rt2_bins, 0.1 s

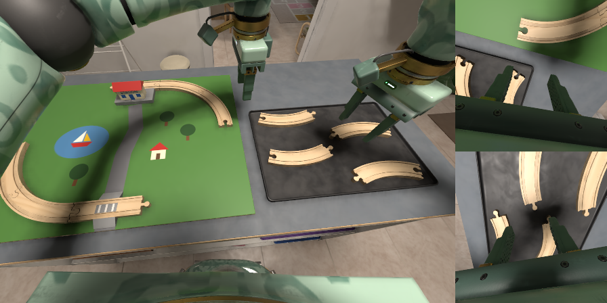R 445 -271 934, 0 0 -100, 90 44 0, 56. L 569 -36 933, 0 0 -100, 99 16 -1, 56. Base. Camera 200 1 1217, 53 1 -85, 1 -100 0

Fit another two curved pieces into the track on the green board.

0 128 128 128 128 128 128 126 128 128 128 128 128 128 125 127 125 119
